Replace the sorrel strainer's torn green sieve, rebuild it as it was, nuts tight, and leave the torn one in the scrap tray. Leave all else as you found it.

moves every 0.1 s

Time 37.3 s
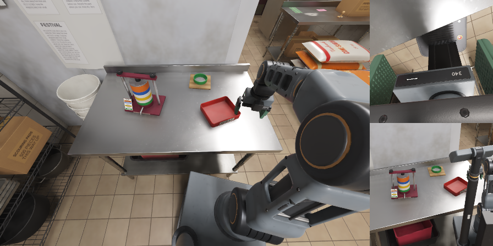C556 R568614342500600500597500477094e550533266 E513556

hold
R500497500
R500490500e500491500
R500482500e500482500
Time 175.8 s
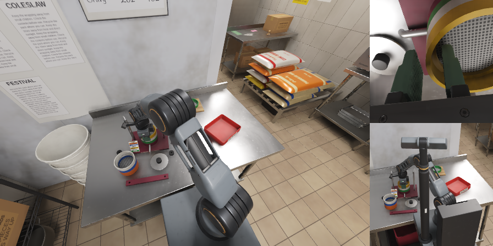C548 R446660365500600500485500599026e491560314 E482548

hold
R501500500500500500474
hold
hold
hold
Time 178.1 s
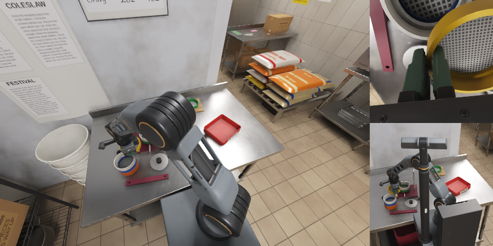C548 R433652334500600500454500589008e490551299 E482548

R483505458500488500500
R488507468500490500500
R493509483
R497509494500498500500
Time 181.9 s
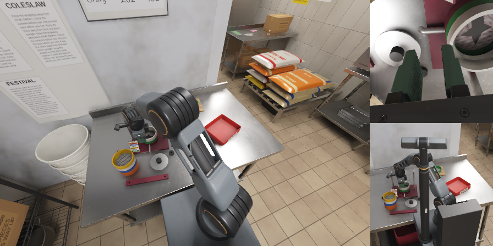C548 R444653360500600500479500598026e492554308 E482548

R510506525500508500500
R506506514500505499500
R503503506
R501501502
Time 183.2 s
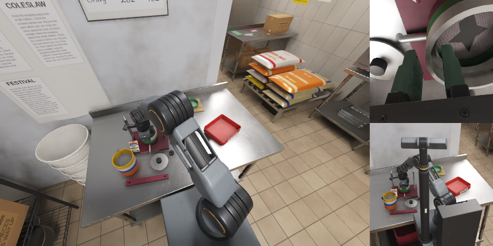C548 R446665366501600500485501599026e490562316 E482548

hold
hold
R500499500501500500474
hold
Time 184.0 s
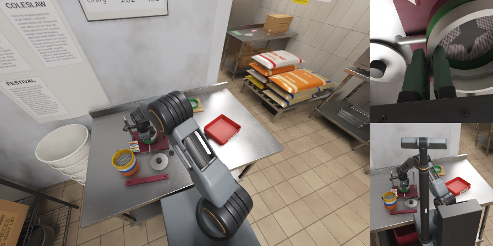C548 R446666366500600501485500599008e489562316 E482548

hold
hold
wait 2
R500496500
R500491500
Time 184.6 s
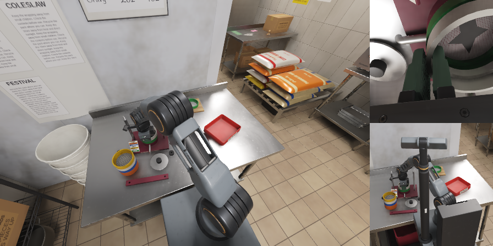C548 R446665366500600500485500599008e490562316 E482548

R500485499
R499482496500498500500
R494478486500495500500
R489476475500492500500
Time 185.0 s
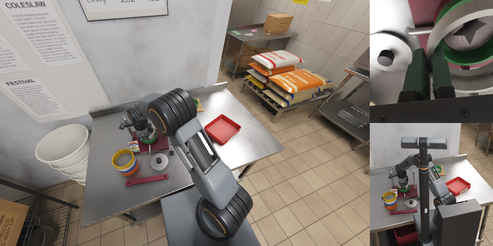C548 R445656361500600501480499598008e491558312 E482548

R485475464500489500500
R483476458499487500500
R482479454499486500500
R481483452500487500500
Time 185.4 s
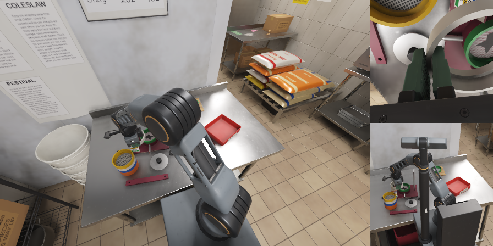C548 R437647343500600500462500592008e492550301 E482548

R480490452500487500500
R481496454499487500500
R484504461499489500500
R488511471500492500500
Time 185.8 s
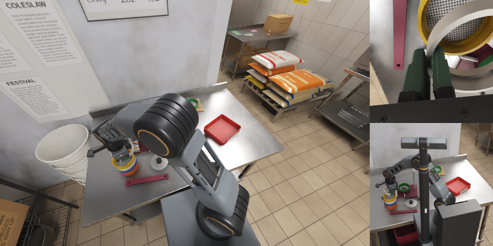C548 R430646325501600500446500584008e491548293 E482548

R494515485500495500500
R498514495
R500508500500499501500
hold
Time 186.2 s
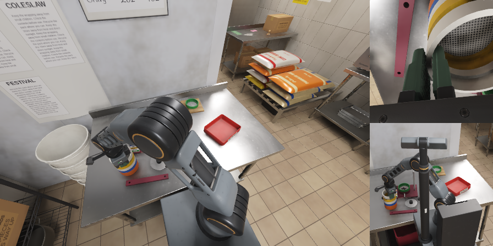C548 R429651323500600500443500582008e488549292 E482548

hold
R500503501
R500507501
R500508500
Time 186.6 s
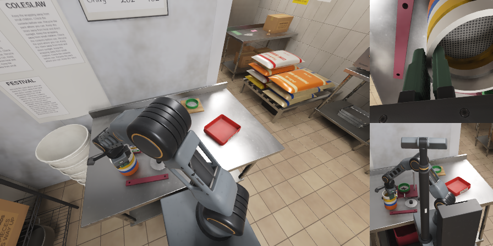C548 R428653323500600500443500582008e488550293 E482548

R500507500
R500504500
hold
hold
R500501500499500500518
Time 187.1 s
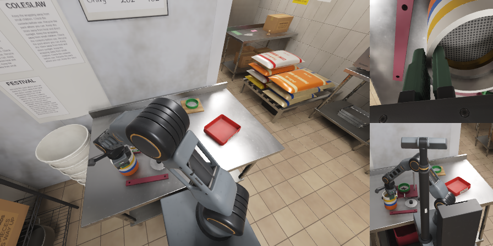C548 R428654323500600500443500582008e487551293 E482548

hold
R500501500500500500500
hold
hold
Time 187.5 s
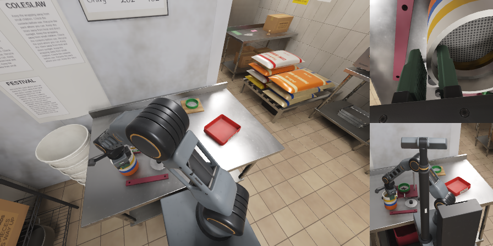C548 R428654323500600500443500582021e487551293 E482548

hold
hold
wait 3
R500493500
R501487501
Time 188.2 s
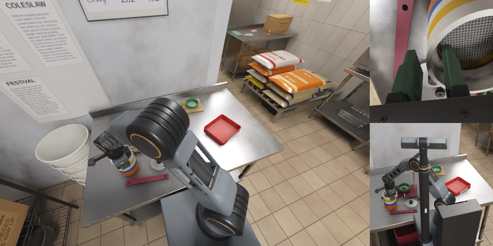C548 R428654323500600500443500582026e487550293 E482548

R502485505500502500500
R505487512500504500500
R510490526500508500500
R515494539500511500500
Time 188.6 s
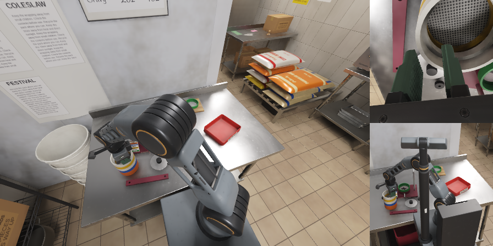C548 R431648329500600500449500586026e490549294 E482548

R519499546500513500500
R520503547500513500500
R519511545500513500500
R518519543500513500500
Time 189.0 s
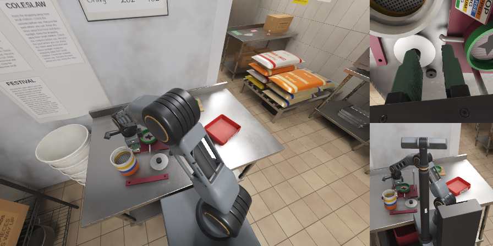C548 R438648346500600500464500593026e492551303 E482548

R517523541501513500500
R516521539501512500500
R511517528500509500500
R506513516500506500500
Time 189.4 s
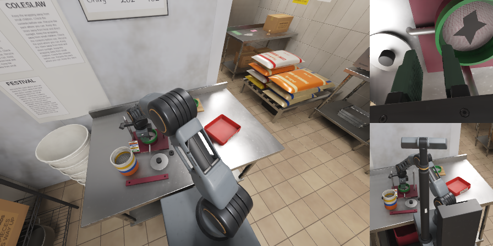C548 R446658364500600499483501599026e491558313 E482548

R502507506
R501502502
hold
hold
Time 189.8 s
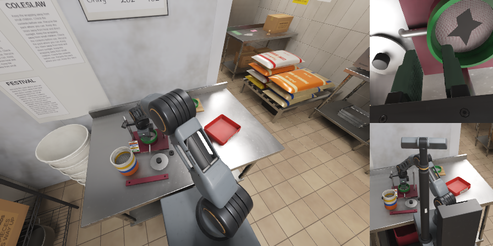C548 R446660366500600500485500599026e491560315 E482548

R500506500
R500513500
R500519500
R500521500
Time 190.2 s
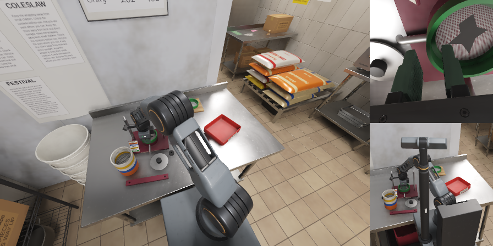C548 R446666366500600500485500599026e490562316 E482548

R501519500
R501514500
R500508500
hold
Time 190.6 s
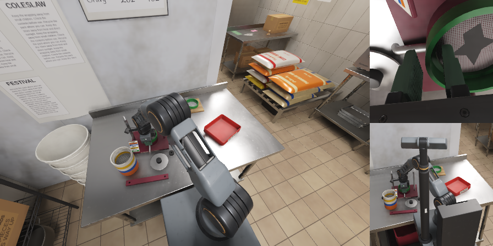C548 R446671366500600500485500599026e488565318 E482548

hold
R500499500500500500474
hold
hold
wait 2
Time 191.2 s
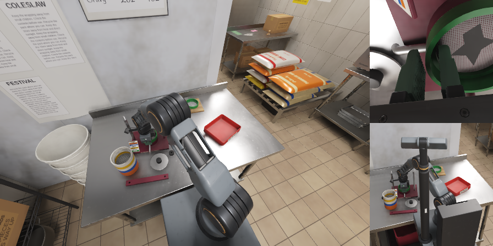C548 R446671366500600500485500599015e488565318 E482548

hold
hold
hold
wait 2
R500496500
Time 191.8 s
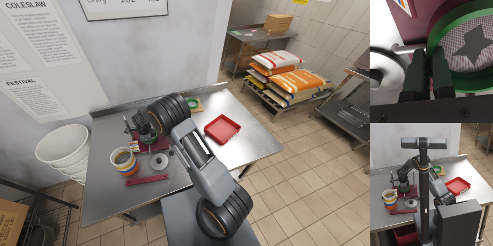C548 R446671366500600500485500599008e488565318 E482548

R501491500
R501486499
R503485496500501500500
R511486487500502500500
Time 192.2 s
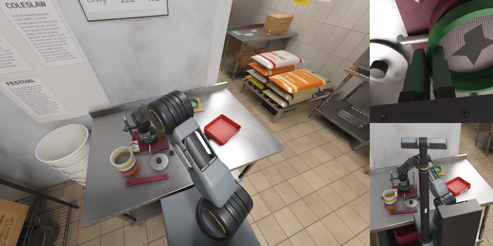C548 R447665364500600500486500599008e490562316 E482548

R521489478500503500500
R532490471500504499500
R540492469500504499500
R546494473500504500500
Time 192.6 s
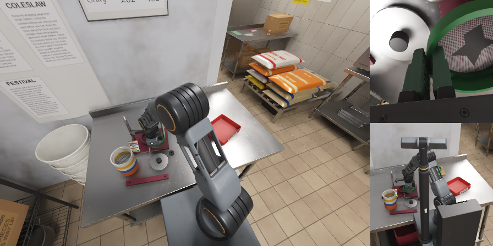C548 R462662352500600500491500600008e498551308 E482548

R550495480500505500500
R554496493500505500500
R554497505500505499500
R553498516500505499500
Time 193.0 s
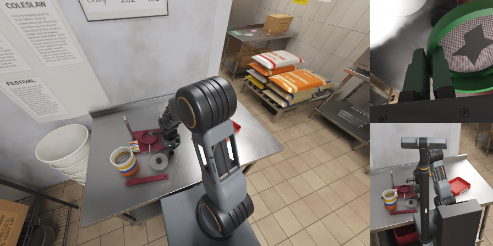C548 R484660350500600500499500600008e509544304 E482548

R551499523500505499500
R550500528500505500500
R549501530500504500500
R549501531500504499500
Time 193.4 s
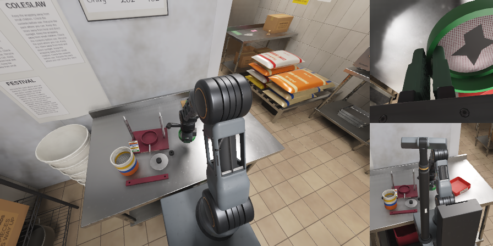C548 R506660361499600500506500600008e518544308 E482548

R548501530500505499500
R548502530501505499500
R549503529501505499500
R551503529500505499500
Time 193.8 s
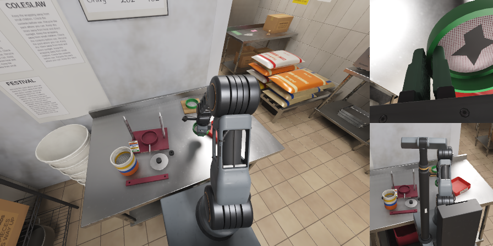C548 R526661373500600500513500599008e527548315 E482548

R551503527500505500500
R552504525501505500500
R552504521501504499500
R551506518500504499500
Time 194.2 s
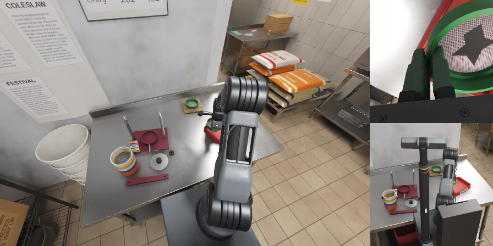C548 R548663382500600500520500598008e537553322 E482548

R546507515500504500500
R534508510500503500500
R520507505500502499500
R509504502
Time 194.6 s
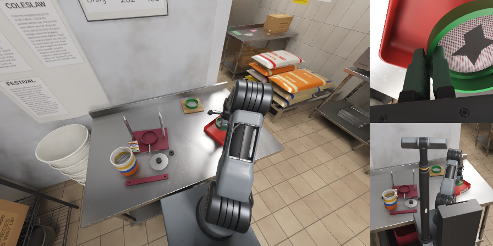C548 R561666385500600500524500597008e544558326 E482548

hold
hold
hold
R500505500
R500511500
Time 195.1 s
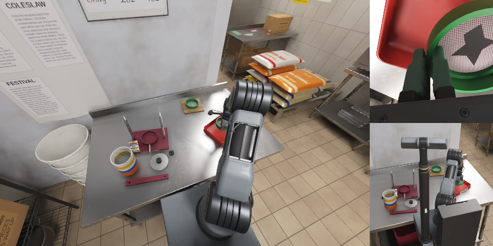C548 R561667386500600500524500597008e544559327 E482548

R500519500
R499524500501500500500
R499523500
R500518500
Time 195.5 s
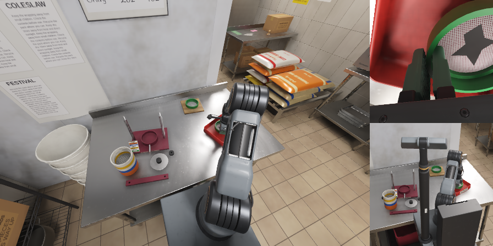C548 R561676385500600500524500597008e545563330 E482548

R500513500
R500508500
R500504500
hold
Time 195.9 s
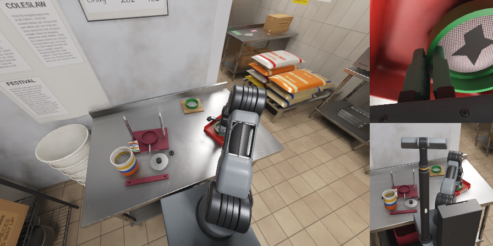C548 R561680386500600501524499597008e546566332 E482548

hold
R500501500499500500518
hold
hold
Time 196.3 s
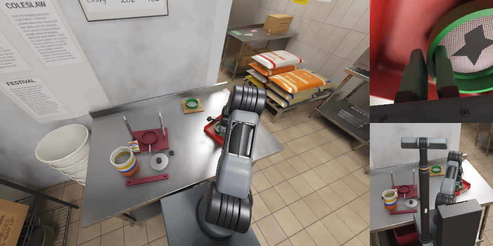C548 R561680385500600500524500597017e546566332 E482548

hold
hold
hold
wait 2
R500494500
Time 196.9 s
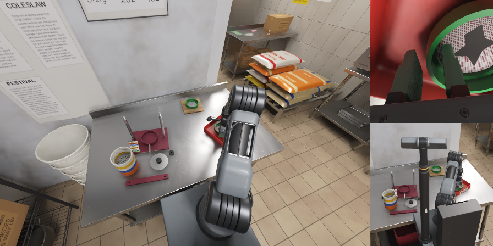C548 R561680386500600500524500597026e546566332 E482548

R500487501501500500500
R498484504502497499500
R495485507504493499500
R491487514507489498500
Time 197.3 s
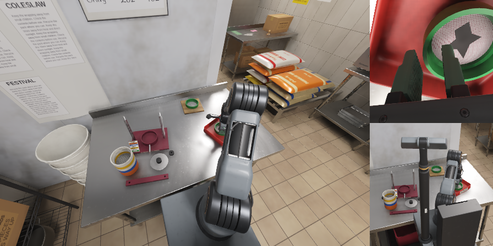C548 R559673388501600505517495598026e544562330 E482548

R488488520509486497500
R487490523509485495500
R487491524509485495500
R486492524509484495500
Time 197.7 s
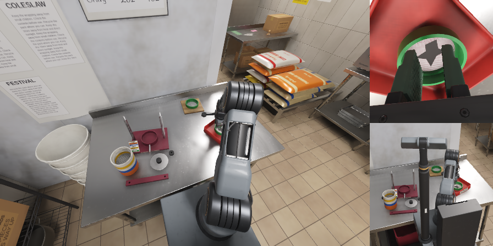C548 R554669398505598519494482598026e540561329 E482548

R486492524510484494500
R486493524510485493500
R486494524509485493500
R487498525508485492500
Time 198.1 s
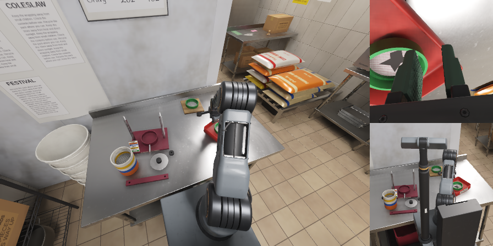C548 R548666409509594533469471591026e536561330 E482548

R487501525508486492500
R486502524509486491500
R486502524509486491500
R487502525508486490500
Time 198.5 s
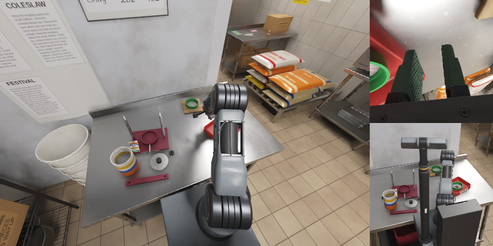C548 R542667419513587547447466578026e533565334 E482548

R487502525508487490500
R486501525508487489500
R487501524508487489500
R487500525508487488500
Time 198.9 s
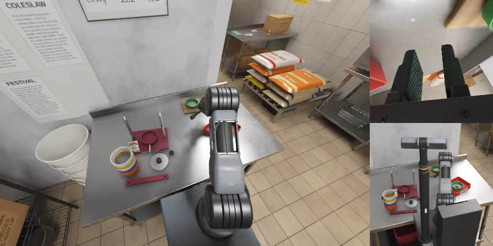C548 R537668430516579559428469562026e529570338 E482548

R487500525508488487500
R487500526508488487500
R487500525508489487500
R488499525507489486500
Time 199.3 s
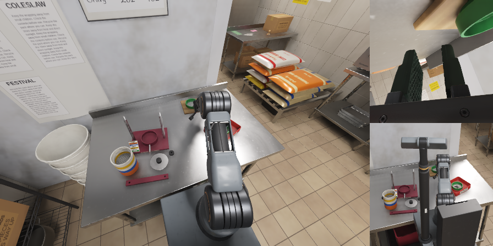C548 R532668439519570569415477547026e525577341 E482548

R486499525507489485500
R487500525507490485500
R488501525507491486500
R492501521506493488500
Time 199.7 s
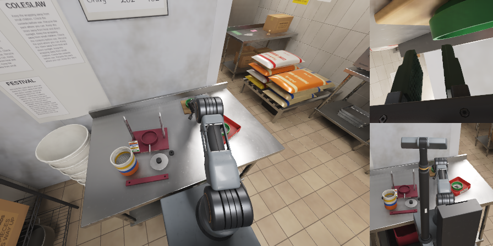C548 R526669451522557579405494531026e522586345 E482548

R495501516505494491500
R497500508503497495500
R499500503501499498500
hold
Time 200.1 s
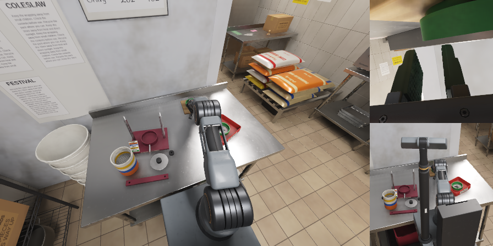C548 R525669455523553582404500527026e521591347 E482548

hold
R502503504
R504506508
R506509513
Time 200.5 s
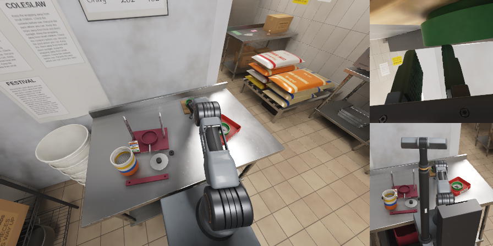C548 R526670457523553582404500527026e521594347 E482548

R506510516
R505509515
R503507511
R502503506
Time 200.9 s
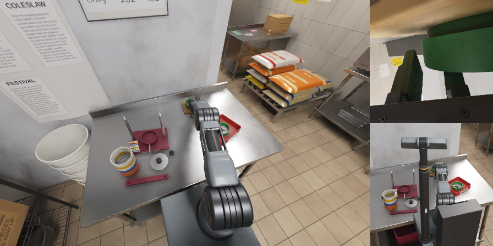C548 R528674462523553582404500527026e522603349 E482548

hold
hold
R499500500500500500474
hold
hold
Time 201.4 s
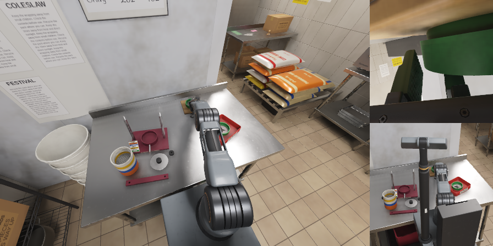C548 R528674463523553582404500527024e522604349 E482548

hold
hold
hold
hold
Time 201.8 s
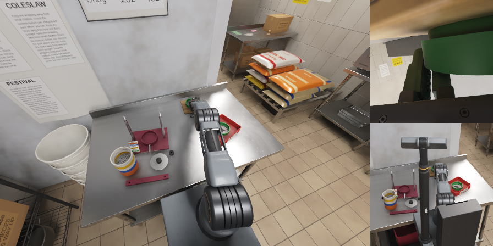C548 R528674463523553582404500527007e522604349 E482548

hold
R500495500
R500490500
R500486498
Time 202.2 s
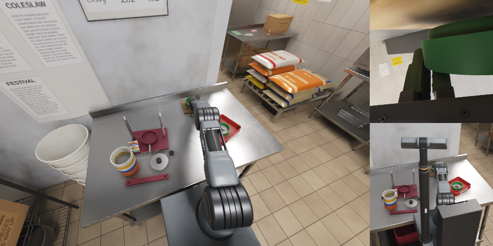C548 R528672463523553582404500527007e522603349 E482548

R498486495
R491487486
R484491474
R478494462
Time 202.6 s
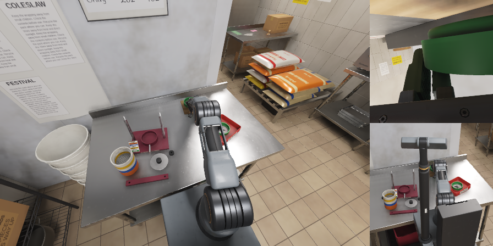C548 R523667454523552582404500527007e520592347 E482548

R474497456
R475499458
R478501462
R478503461
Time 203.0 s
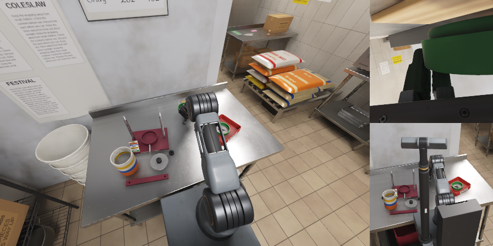C548 R512666437523553582404500527007e514579341 E482548

R476504457
R474506456
R475508458
R482510468
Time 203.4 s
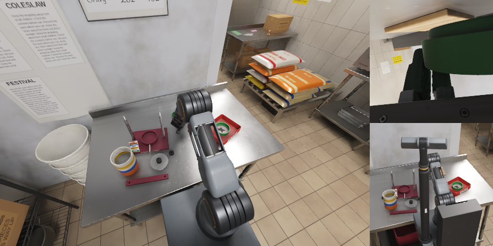C548 R502669419522552582404500526007e507572335 E482548

R489511480
R495516491
R498519497
R500516500
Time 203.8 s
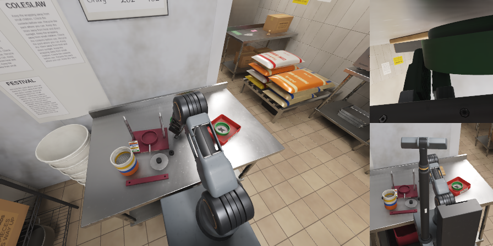C548 R500676415523553582404500527007e504575335 E482548

R500511500
hold
R500502500
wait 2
R500501500
R500500500500500500519
hold
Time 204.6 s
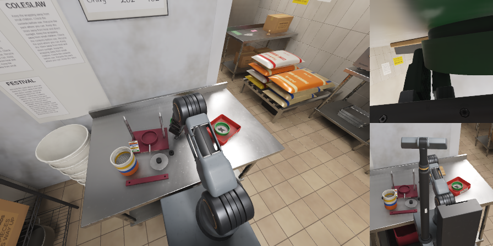C548 R500677415523553582404500527007e503577336 E482548

hold
hold
hold
hold
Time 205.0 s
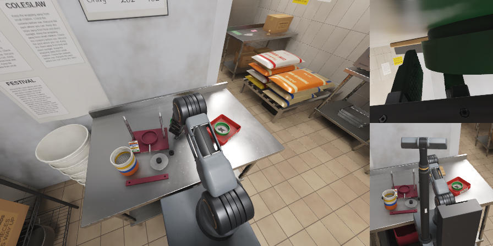C548 R500677415523553582404500527026e503577336 E482548

hold
hold
R499496495
R497493489
R496490485499501502500
